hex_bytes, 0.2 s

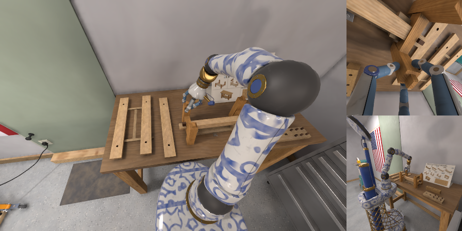R 81 499 468, -33 94 -4, -93 -34 -14, 33, tips 0 -20 145, 24 13 148, -24 13 148. Base. Camera 642, 0 77 63, 100 0 0

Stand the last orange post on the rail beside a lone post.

7FE7FE808800800800BDA8007FA7F184582B8067BA81F806800800800
